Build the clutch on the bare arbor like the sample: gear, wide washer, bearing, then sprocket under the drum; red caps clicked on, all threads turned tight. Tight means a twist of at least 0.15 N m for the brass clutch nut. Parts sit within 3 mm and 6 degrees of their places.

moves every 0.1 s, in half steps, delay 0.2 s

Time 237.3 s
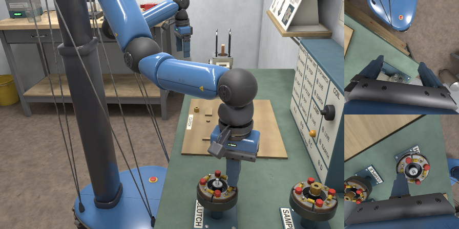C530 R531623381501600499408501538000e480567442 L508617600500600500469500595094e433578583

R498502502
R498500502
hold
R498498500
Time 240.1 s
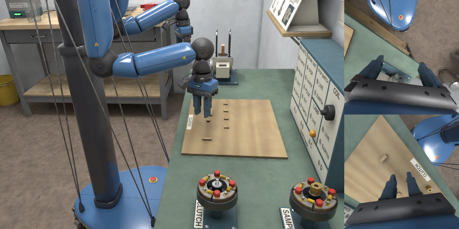C530 R521635485500600499422501563029e442583482 L509616600500600500469500595094e433578583

R493504605502508502500
R494508590502506500500
R497514571502506500500
R499518543
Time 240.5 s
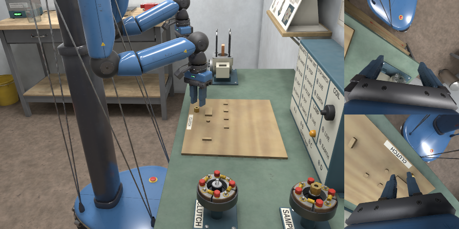C530 R519636508500600499426500567029e444583482 L509616600500600500469500595094e433578583

R501520518
R501514506
hold
hold
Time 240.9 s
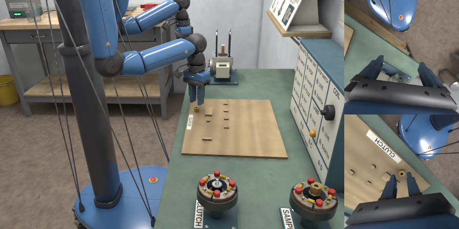C530 R519640516500600500428500569029e446583482 L509616600500600500469500595094e433578583

hold
hold
R500508500500502500500
R498518500500504500500
R498526500500504500500
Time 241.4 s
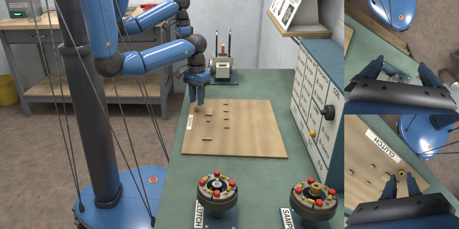C530 R519640516500600500428500569029e446583482 L509616600500600500469500595094e433578583

R500528500
R500520500
R500512500
R500506500
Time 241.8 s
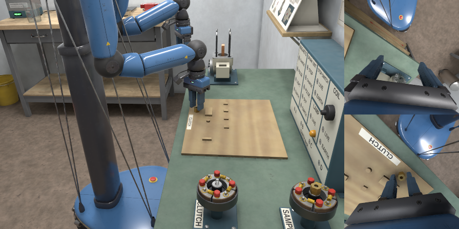C530 R519646516499600500429500571029e446583482 L509616600500600500469500595094e433578583

hold
hold
R500500500500500500480
hold
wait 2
